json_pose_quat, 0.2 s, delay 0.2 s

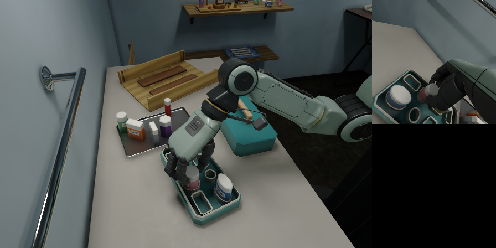R 667 1 75, 2 -1 -100, 91 41 1, 31, tips 20 30 148, 31 80 150, 8 81 149, -13 51 67. Base. Camera 739 336 553, -13 -73 -67, -99 17 0
{"arm": {"position": [0.667, 0.001, 0.075], "rotation": [0.009, 0.545, 0.838, 0.002], "gripper": 0.031, "thumb": [0.020, 0.030, 0.148], "index": [0.031, 0.080, 0.150], "middle": [0.008, 0.081, 0.149], "ring": [-0.013, 0.051, 0.067]}, "base": [0.000, 0.000, 0.000]}

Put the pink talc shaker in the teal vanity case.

{"arm": {"position": [0.667, 0.001, 0.073], "rotation": [0.008, 0.545, 0.838, 0.002], "gripper": 0.033, "index": [0.031, 0.081, 0.150], "middle": [0.008, 0.082, 0.149]}}
